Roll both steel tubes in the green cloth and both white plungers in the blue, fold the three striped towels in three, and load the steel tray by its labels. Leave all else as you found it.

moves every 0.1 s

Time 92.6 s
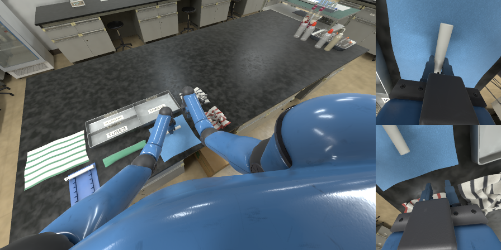C559 R501694390500600500465500594034e528634314 L469704359500600500549500413022e455632282 E479559

L504512502
L502510501
L501508500
hold
hold
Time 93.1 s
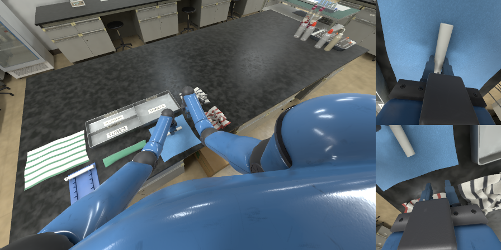C559 R501694390500600500465500594034e528634314 L470709360500600500549500413022e456630284 E479559

hold
L500500500
hold
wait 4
L501499500
hold
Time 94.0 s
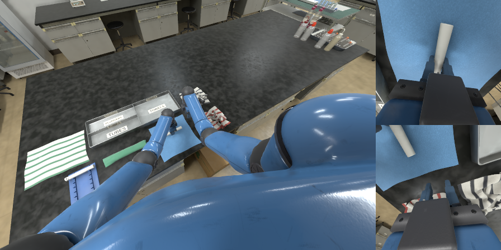C559 R501694390500600500465500594034e528634314 L471709360500600500549500413022e456629284 E479559

hold
hold
L500500500500500500510
hold
hold
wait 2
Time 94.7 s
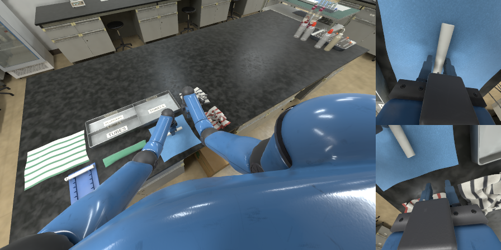C559 R501694390500600500465500594034e528634314 L471709360500600500549500413032e456629285 E479559

hold
hold
hold
hold
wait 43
L499491499
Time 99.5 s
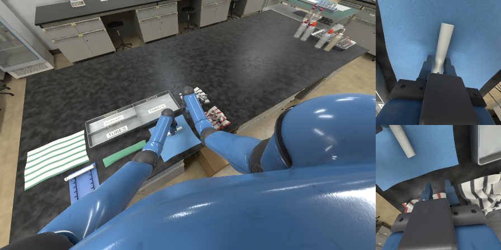C559 R501694390500600500465500594034e528634314 L471709360500600500549500413032e456629284 E479559

L499484499500500500503
L499482499
L498484498500500500504
L495487497
L490490494499500500506
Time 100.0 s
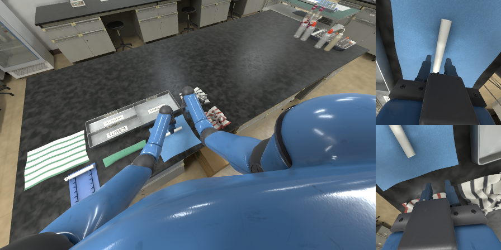C559 R501694390500600500465500594034e528634314 L469701359500600501549500413038e455632281 E479559

L483492491
L477492488
L471493484
L466493482500499500503
L462494480
